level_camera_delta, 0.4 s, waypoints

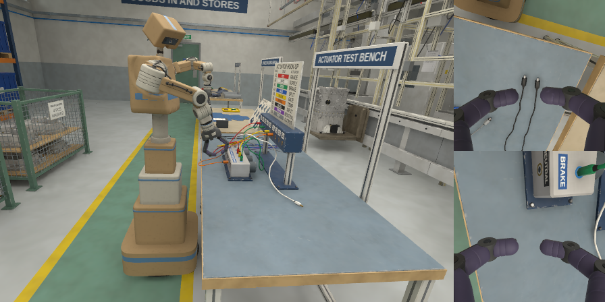R -16 400 1139, 36 92 17, 93 -36 -1, 21, tips 0 -19 130, 0 19 131. L -140 310 1943, 0 100 0, -38 0 92, 22, tips 0 19 130, 0 -19 131. Base. Camera 550, 2 32 95, 100 -5 0

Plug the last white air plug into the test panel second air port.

R505544419462489539501t500499500i500500500 L501500500t500500500i500499500 B500500500
